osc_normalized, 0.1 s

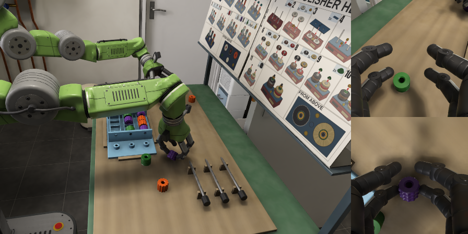R 629 -115 46, 20 20 -96, 71 -71 0, 15, tips 18 -17 145, 18 14 144, -18 20 146, -18 -22 146. L 669 224 96, 42 -79 -45, -89 -46 -1, 44, tips 18 30 147, 18 -30 147, -18 -30 147, -18 30 147. Base. Camera 424 -713 582, 25 80 -54, 97 -24 9

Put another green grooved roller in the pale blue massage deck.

[0.008, 0.010, 0.000, 0.037, -0.034, 0.000, 0.76, 0.000, 0.000, 0.000, 0.000, 0.000, 0.000, 0.000, 0.000, 0.000, 0.000, 0.000, 0.000, 0.012, 0.018, -0.013, -0.017, -0.003, 0.008, 0.31, 0.000, 0.000, 0.000, 0.000, 0.000, 0.000, 0.000, 0.000, 0.000, 0.000, 0.000, 0.000, 0.000, 0.000, 0.000]
